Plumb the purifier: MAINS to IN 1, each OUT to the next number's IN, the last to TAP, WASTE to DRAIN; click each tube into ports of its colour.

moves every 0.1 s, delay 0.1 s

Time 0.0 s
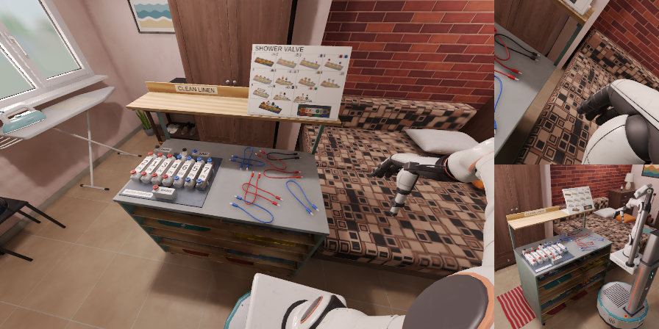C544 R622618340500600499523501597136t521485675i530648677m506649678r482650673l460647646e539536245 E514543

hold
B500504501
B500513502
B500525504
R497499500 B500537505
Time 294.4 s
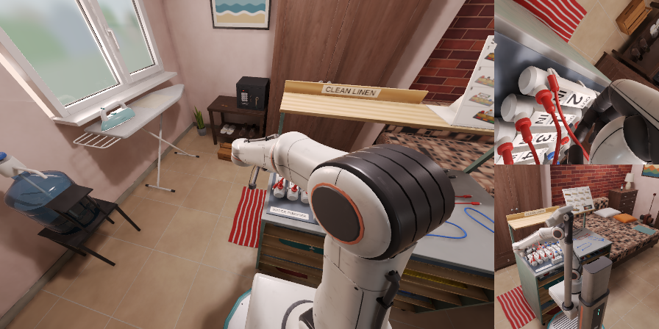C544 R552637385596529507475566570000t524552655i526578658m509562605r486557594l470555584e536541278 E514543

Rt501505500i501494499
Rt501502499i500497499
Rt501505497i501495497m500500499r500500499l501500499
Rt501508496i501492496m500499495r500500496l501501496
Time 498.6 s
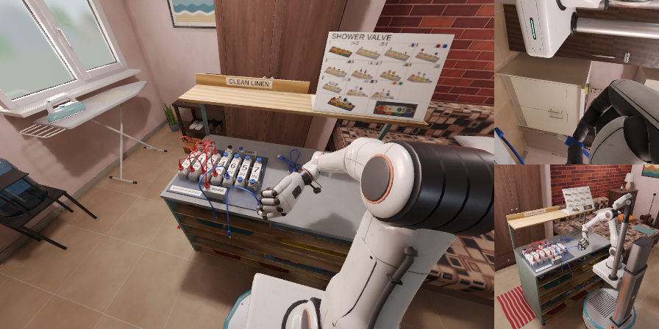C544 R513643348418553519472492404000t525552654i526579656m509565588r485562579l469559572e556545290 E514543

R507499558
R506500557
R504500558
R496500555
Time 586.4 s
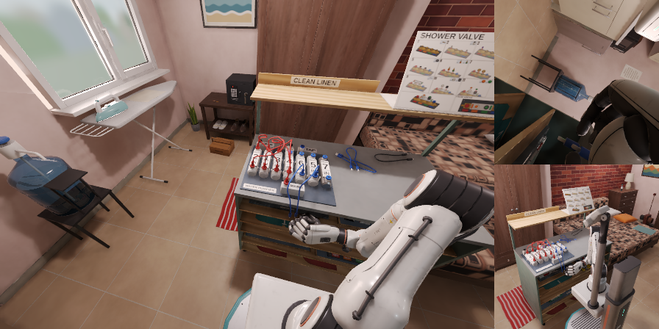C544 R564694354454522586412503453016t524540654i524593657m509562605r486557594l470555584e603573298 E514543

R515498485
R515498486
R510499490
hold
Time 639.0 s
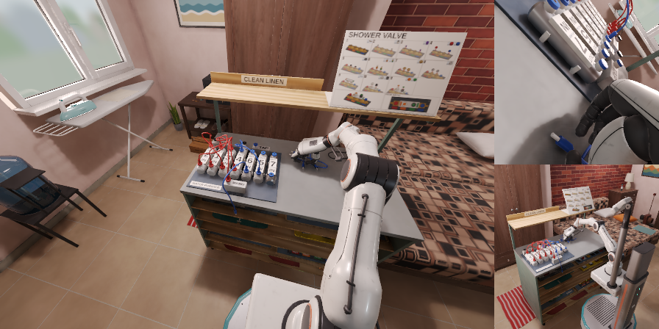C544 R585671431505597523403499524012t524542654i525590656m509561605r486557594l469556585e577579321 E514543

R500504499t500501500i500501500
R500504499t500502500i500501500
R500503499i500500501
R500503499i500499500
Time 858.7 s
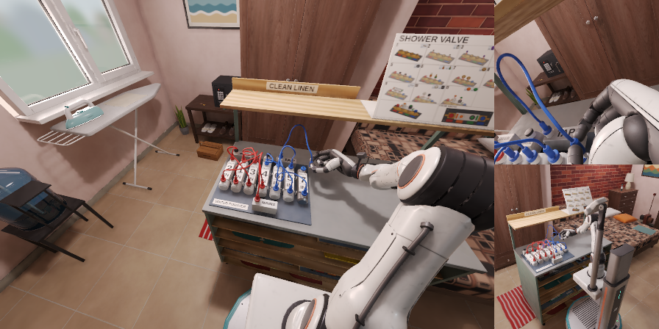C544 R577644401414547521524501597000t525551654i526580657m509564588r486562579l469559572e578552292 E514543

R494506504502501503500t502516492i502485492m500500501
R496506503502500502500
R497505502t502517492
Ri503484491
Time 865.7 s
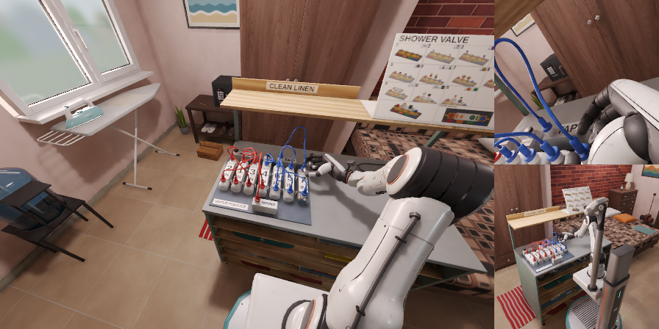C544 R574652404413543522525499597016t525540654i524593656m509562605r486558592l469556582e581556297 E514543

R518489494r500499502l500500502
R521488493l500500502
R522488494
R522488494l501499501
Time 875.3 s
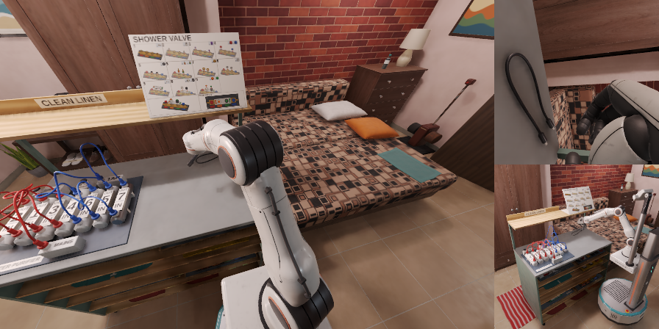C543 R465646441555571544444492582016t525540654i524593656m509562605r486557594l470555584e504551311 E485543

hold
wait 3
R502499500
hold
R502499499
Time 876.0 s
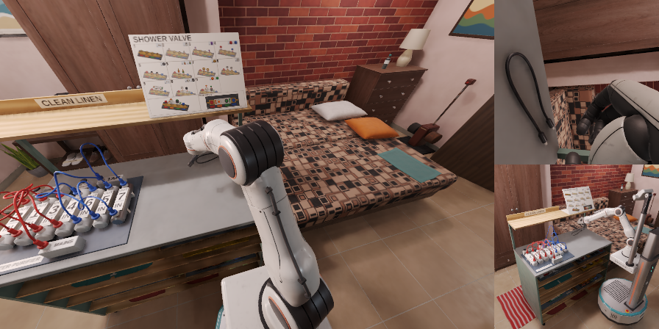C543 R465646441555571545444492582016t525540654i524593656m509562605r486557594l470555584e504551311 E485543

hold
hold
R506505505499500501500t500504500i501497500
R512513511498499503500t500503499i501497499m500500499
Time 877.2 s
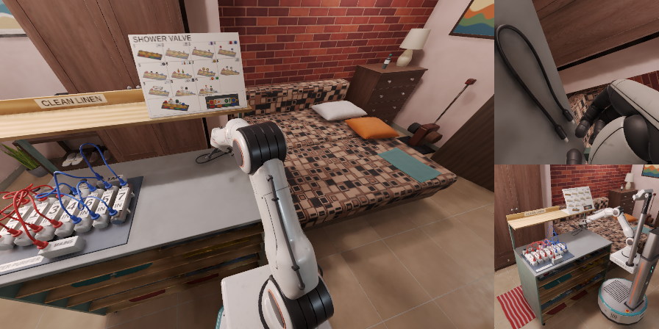C543 R475664455538586534444492582008t525545654i525588656m509561604r486557593l470556584e509559325 E485543

R500504505m500500501
hold
hold
hold
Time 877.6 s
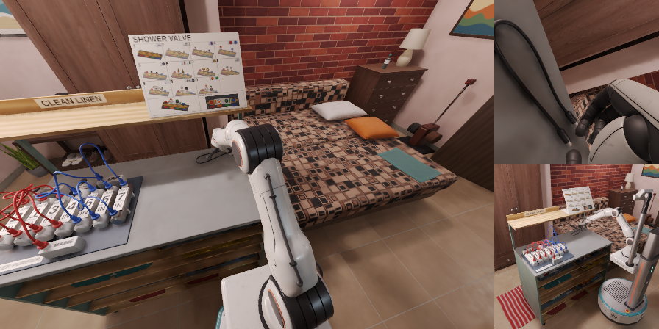C543 R474667458537586534444492582011t525544654i525590656m509562605r486557594l470556585e508561327 E485543

R495504503
R491508507500501500500
R492510506
R496507503
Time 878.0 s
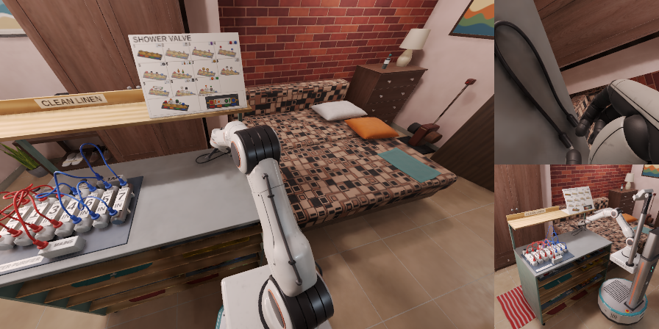C543 R472669459538586533444492583011t525544654i525590656m509562605r486557594l470556585e507564329 E485543

R499504500501500501500
hold
R501499499
hold
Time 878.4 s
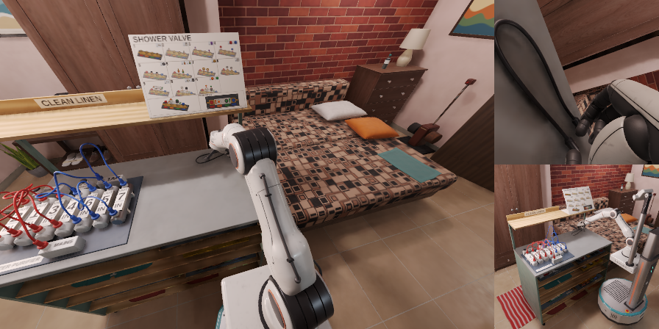C543 R471671460537587533445492583011t525544654i525590656m509562605r486557594l470556585e506565330 E485543

hold
R501501499
R501504499
R501505499
R501504499
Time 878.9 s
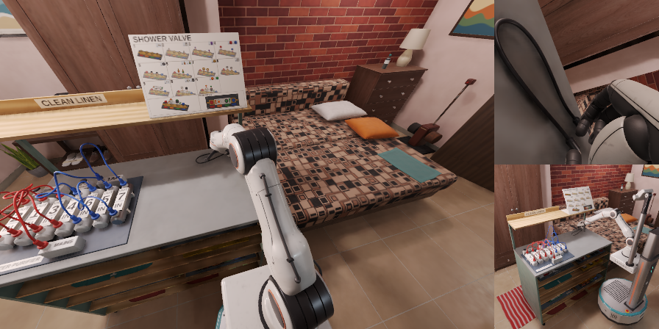C543 R471672460537586534445492583011t525544654i525590656m509562605r486557594l470556585e506566331 E485543

R501503499
R501504499
R501499499
hold
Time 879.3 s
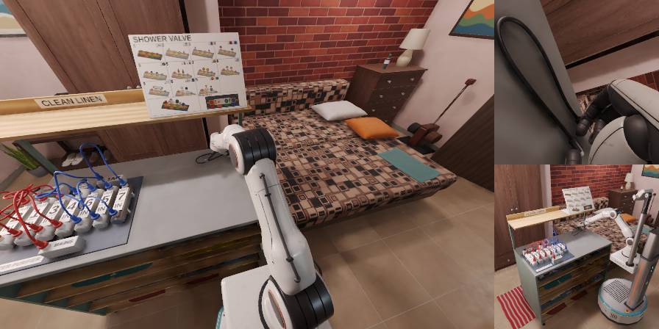C543 R471673460537586534445491583011t525544654i525590656m509562605r486557594l470556585e506566331 E485543

hold
hold
hold
hold
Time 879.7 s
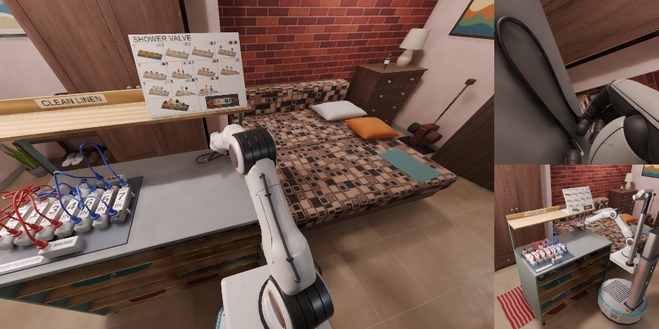C543 R471673460537586534445491583011t525544654i525590656m509562605r486557594l470556585e506566331 E485543

Rt500502500i500498500
Rt500505500i500495500
hold
Ri501495500
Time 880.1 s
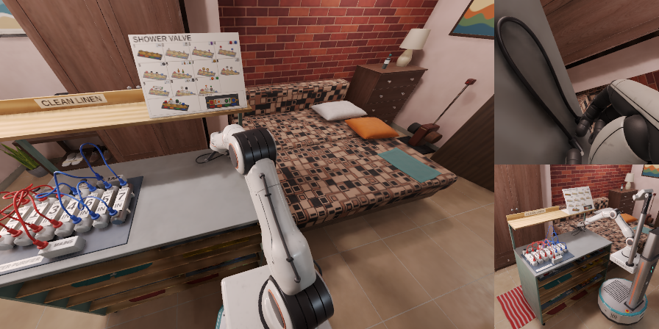C543 R471673460537586534445491583006t525547654i525588656m509562605r486557594l470556585e506566331 E485543

Rt500502500i501495500
hold
Rt500502500i500495500
Rt500503500i500495500
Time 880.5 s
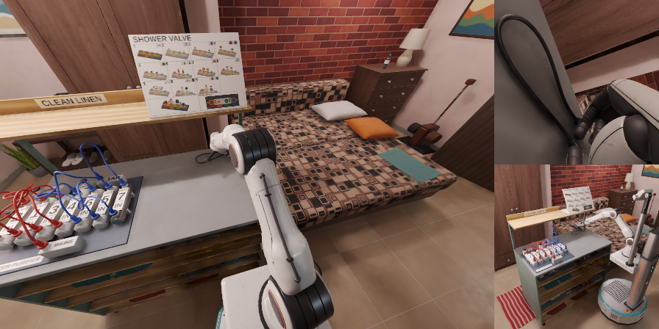C543 R471673460537587534445491583001t525549654i526583656m509562605r486557594l470556585e506566331 E485543

Rt499503500i500495500
Rt500499500i500499500
R501501499t501503498i501497498m500500499r500500499l500500499
R501502499t501503498m500500496r500500496l500500497
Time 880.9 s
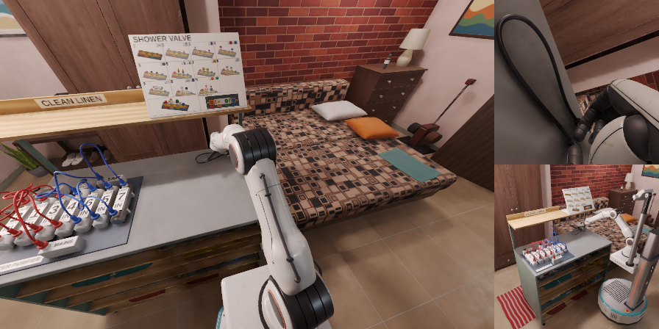C543 R471673460537586534445491583000t524550655i526580657m509562605r486557594l470556585e506566331 E485543

R501503499t501504498i501496498l501500496
Rt500505498m500500496r500500496
Ri500495498m500500496r500501496l501501497
R501504499t501506498i501494498m500500496l500501497
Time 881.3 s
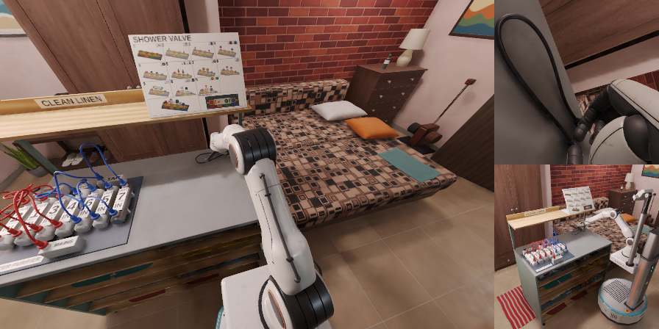C543 R471673460537587534445491583000t525550654i526580656m509562601r486557589l470556581e506566331 E485543

Rm500500496r499501497
Rt501507497i501493497m500501496r499501497l500501498
hold
Rt501509496i501492496m500501497r500501497l500501498
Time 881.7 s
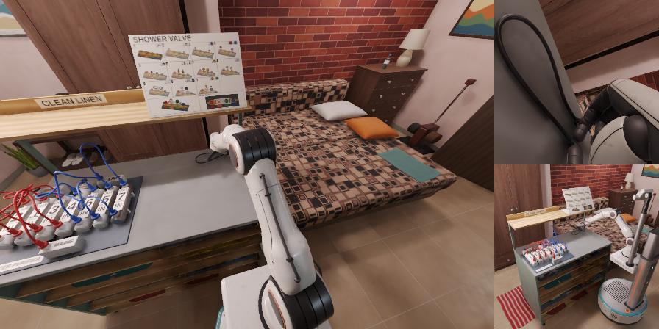C543 R471673460537586534445491583000t524550654i526580657m509563595r486558585l469557577e506566331 E485543

hold
R501498499500500500500t502510496i502491496m500500498r500501498l500501498
R502494496500500499500i502491495m500500501r500501500l501500500
R503490493t502511495i502490494r500500501
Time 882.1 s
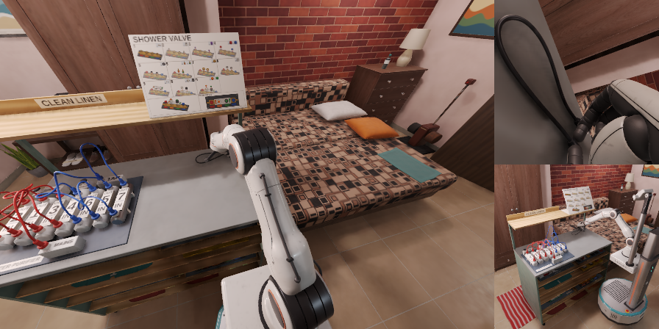C543 R471673460537587534445491583000t525551655i526580657m509563593r486559583l469558575e506566331 E485543

R503488486499504499500t501512495i502489494
R504488479500509500500t501513494i502488494m500500499r500501499l500500499
R503492473500514500500m500500497r499501497l500501498
R504496470500517500500t501514493i502487493
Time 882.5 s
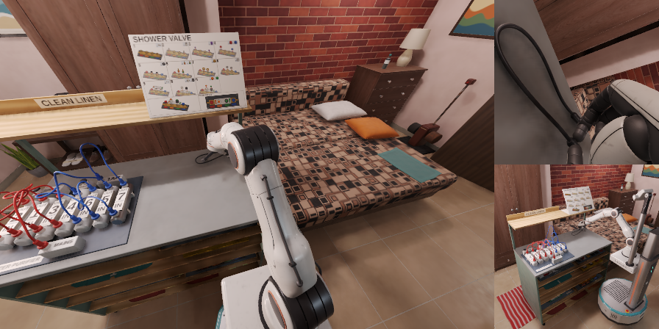C543 R472668452541586530455491589000t524551655i526580657m509563593r486560583l469558575e505560325 E485543

R503498468499518500500t502514493i503486492
R504498468499518499500t502515493m500500501
R504498468499518499500i503485492r500500501l501499501
R504498467499518499500t501513494i501488494m500500502
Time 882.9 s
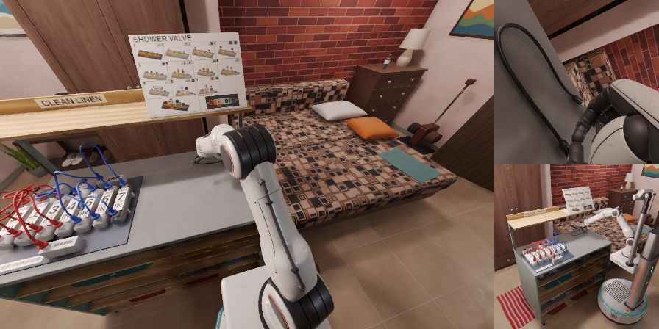C543 R474667438547587518479491597000t525557652i528573654m509563592r485560582l469559574e502557319 E485543

R504499467499518499500t501511495i501490495r500500502
R503498468499518499500t502512495i502489495r500500501l501500501
R501499479499512499500t502513494i502488494
R500499491t502514493i502487493
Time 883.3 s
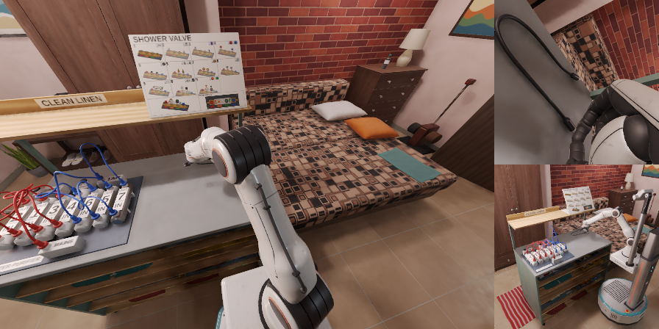C543 R475667426549587508501491600000t525557653i527573654m509563593r486560583l469558575e500557317 E485543

Rt502515492i502486492
R502499500499501500500t502515492r500500499
Rt502511495i500491495m500501496r500501496l500501497
Rt501506497i501495498
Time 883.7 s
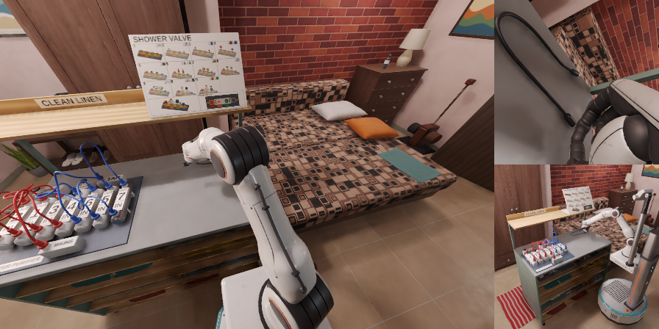C543 R475667425550586506503491600000t524558653i528572654m509563593r486560583l469558575e499557316 E485543

Rt500501498i499500499
R502496502500500505500t500499499i498502500m500499500r500499500
R502492506499500512500t500492500i499509501m500498507r500497504l500499502
R503488510498501518500t500486502i498517502m499501510r500497509l500498507
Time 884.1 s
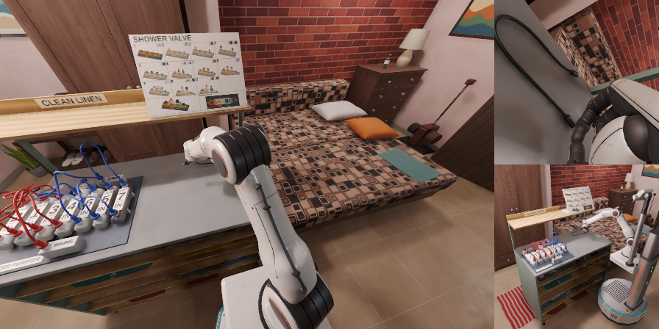C543 R475666426546589506503492600000t524556653i528574655m509563590r486560580l469559573e500556316 E485543

R503488511497501523500t499486502i497517502m499499513l501497510
R503488512498501522500t499492501i497510501m500499510
R503488515499501517500t500498500r500500503l501499505
R502497513499500510500i499499500m500500502r500500503
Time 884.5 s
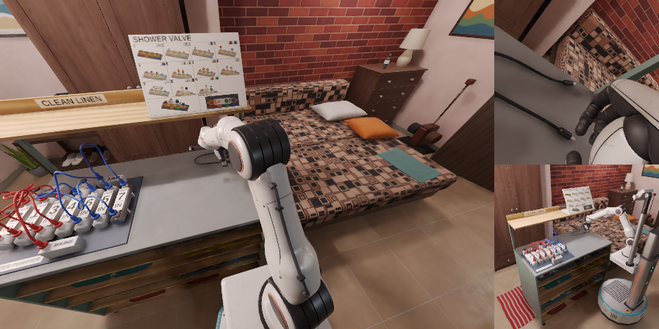C543 R474662432516599501507498600014t523542655i525592657m509562605r486557590l469556583e509552315 E485543

R501508506r500500503
R501514501i500499499r500500503l501500501
R501513499501500501500
R501509499
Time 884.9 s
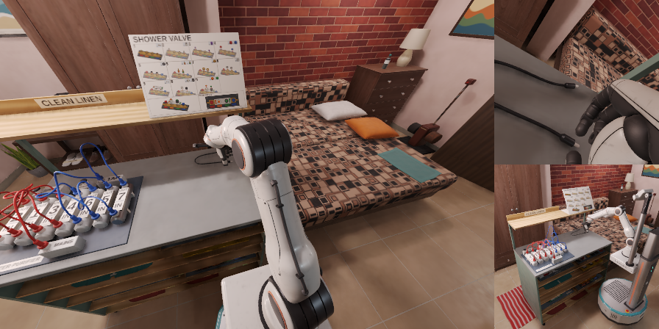C543 R474666433513599500506499600013t524542654i525591657m509562605r486557593l470556585e509553317 E485543

Rt501501500
Rt500501500
Rt500501500
hold
R501500501500498500500
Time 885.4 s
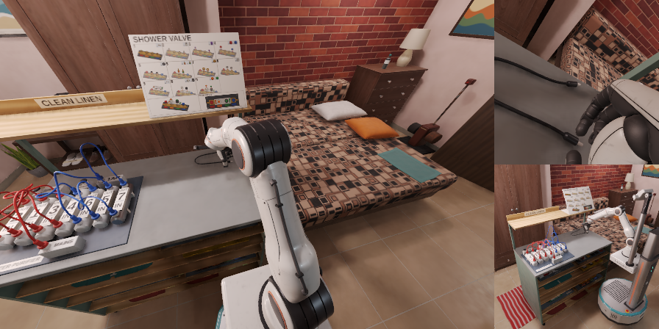C543 R474668433512599501506498600012t524543654i525591656m509562605r486557594l470556585e509554318 E485543

R501502505500494500500
R500503508500492500500
R500504508500491500500
R500505506501493500500
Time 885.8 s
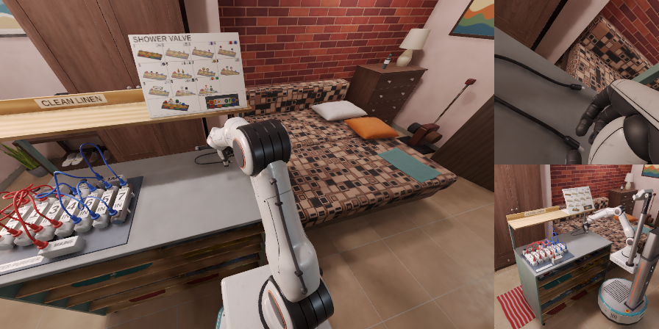C543 R474669436512599502497499600012t524543654i525591656m509562605r486557594l470556585e510554319 E485543

R501507504
R500505502
hold
hold
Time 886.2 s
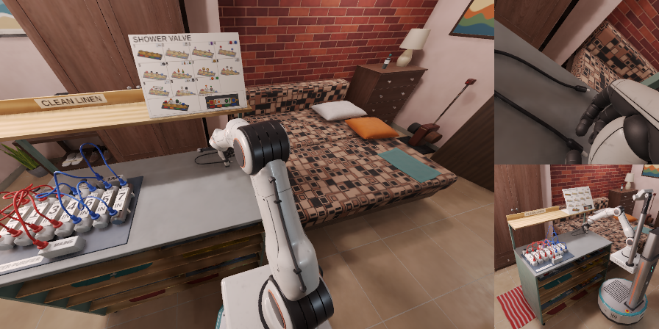C543 R474672438512599503493498600012t524543654i525591656m509562605r486557594l470556585e510556321 E485543

R501499499
hold
R501500499
R501502499
R501504499
R501505500
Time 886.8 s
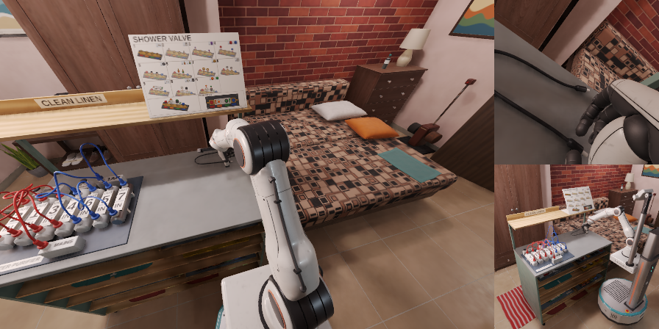C543 R474673438512599503493498600012t524543654i525591656m509562605r486557594l470556585e510556322 E485543

R500504500
R500503499
R501502499
R501504499
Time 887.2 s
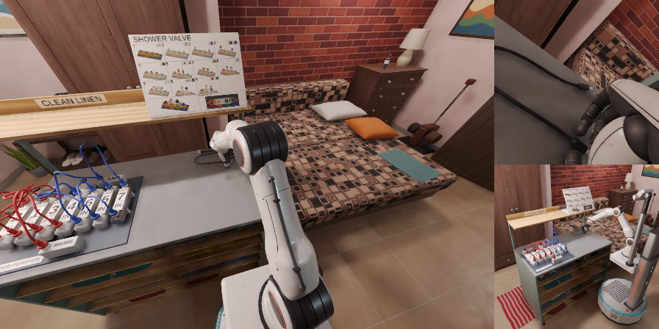C543 R473675438512599503493498600012t524543654i525591656m509562605r486557594l470556585e509557322 E485543

R501505499t501502500i500499500
R501499499t501507498i501494498m500500496r500501497l500500497
Rt502512496i502489496m500499495r500500496l501500496
Rt501512495i502488495m500500495r500500496
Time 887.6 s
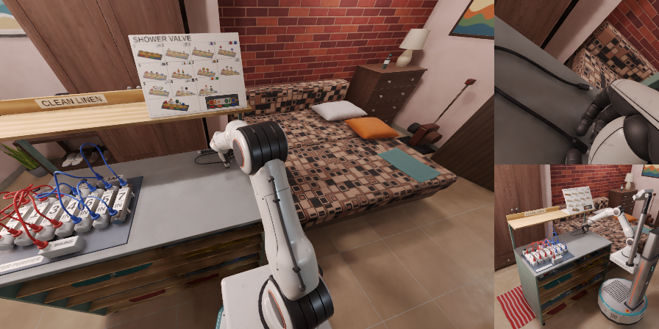C543 R474675438512599503493498600006t525547653i526587655m509562603r486557592l470556583e509557322 E485543

Ri501491497m500500495r500500496l501501496
Rt500508498i501493498m500500496r500500496
Ri501492498m500500496r500501496l501501497
Rt500505499i501495499m500500496r500501496l500501497
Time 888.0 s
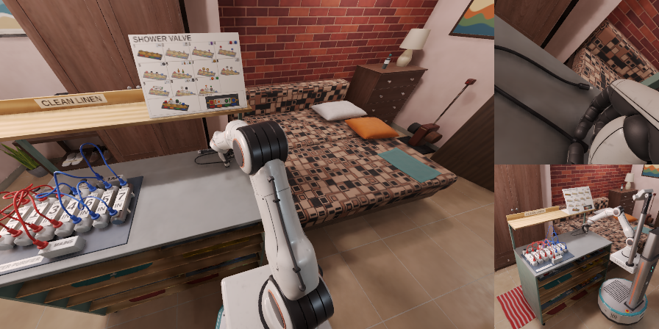C543 R474675438512599503493498600000t525553652i526582653m509561597r486557587l470557579e509557322 E485543

Rt500501500i500499500m500500496r500501496l500501497
R501501499t500499500m500500496r499501496l500501497
R501502499t500500501i500499500m500501496r499501496l500501497
R501504499t500501500l500501497
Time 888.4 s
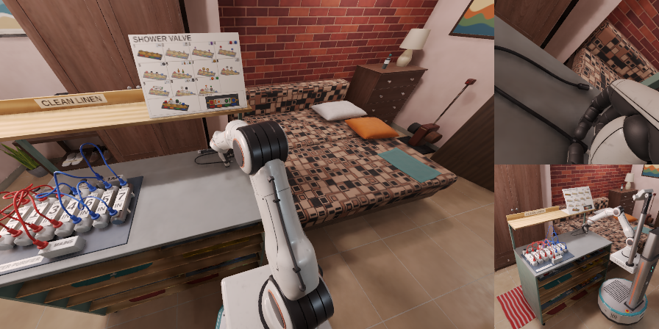C543 R474675438512599503493498600000t525552653i526582654m509561592r486558583l470558575e509557322 E485543

Rt500503499i500498499m500502498r500502498l500501498
Rt500504498i500497499l500501499
Rt501505498i501496499r500502499
Rt501506498i501495498
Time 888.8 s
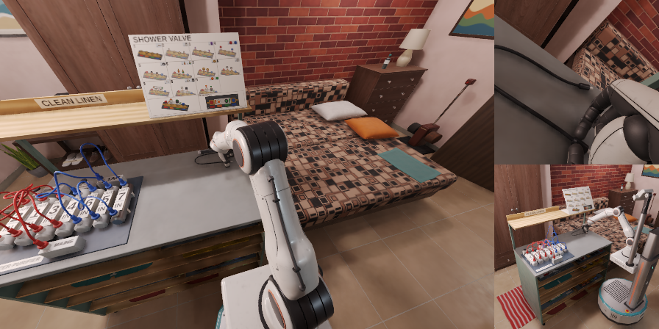C543 R473675438512599503493498600000t525552653i526582654m509563589r486560580l469559572e509557323 E485543

Rt501507498i501494498
hold
Rt501508498i501493498
R501498498t502510497i502491497
R502494495t502514494i502487494
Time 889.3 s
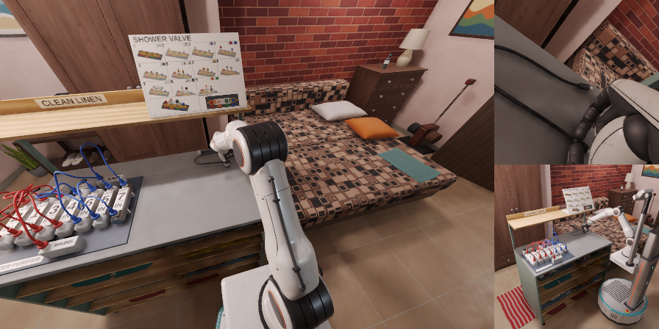C543 R474675438512599503493498600000t525553653i526582655m509564589r486561579l469560572e509557322 E485543

R503490490499501500500i502486493
R502489484500506500500t502515493i503485492
R501493478500511500500
R501496473500514500500
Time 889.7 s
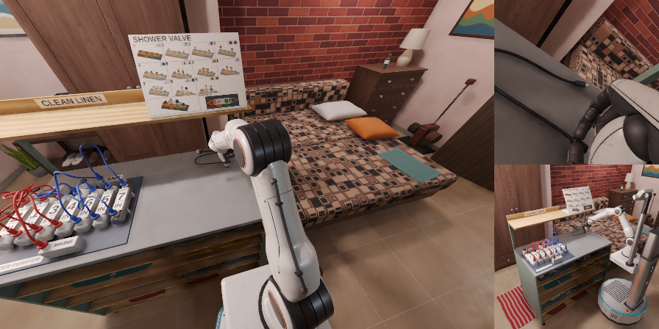C543 R474672432512599502501498600000t525554653i527582655m509564589r486561579l469560572e509553318 E485543

R501497470499516500500i502484492
R501498468499517500500
R501498468499517499500
R500498467499517499500
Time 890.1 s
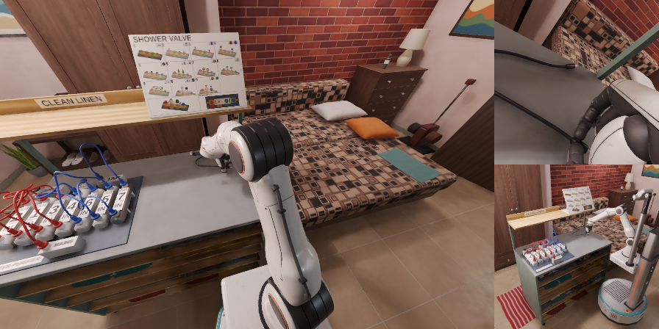C543 R474671420511599500523498597000t525554653i526581655m509564589r486561579l469560572e508550313 E485543

R498498467499517499500
R495499465499517499500
R492500465499517500500
R490500464498517500500
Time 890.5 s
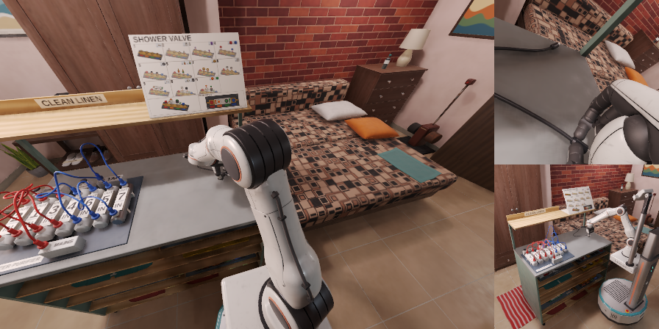C543 R472670404511599497549497587000t525554653i526581656m509564589r486561579l469560572e505548306 E485543

R490500463498516500500
R490500463498516500500
R490500463498516499500
R489500463498515499500
